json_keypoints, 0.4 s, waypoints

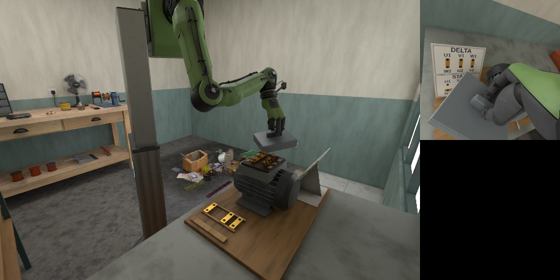R 369 -349 242, 13 18 -98, -28 -94 -21, 9, tips 15 33 124, 23 57 125, 7 57 125, -10 43 56. Base. Camera -194 -923 469, 40 86 -32, 90 -43 -1
{"arm": {"points": [353.9, -370.5, 358.9, 373.4, -335.8, 244.8, 365.2, -363.1, 238.8], "thumb": [15.4, 33.1, 123.9], "index": [23.3, 56.9, 124.9], "middle": [6.6, 57.4, 125.0], "ring": [-9.8, 42.8, 55.9]}, "base": [0.0, 0.0, 0.000]}

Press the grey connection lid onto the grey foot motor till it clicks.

{"arm": {"points": [324.5, -390.8, 408.0, 327.5, -376.7, 288.4, 328.1, -396.6, 287.8], "thumb": [17.3, 49.1, 118.3], "index": [21.9, 48.4, 121.8], "middle": [6.0, 50.4, 121.8], "ring": [-9.8, 42.5, 56.2]}, "base": [-0.1, 0.0, 0.000]}
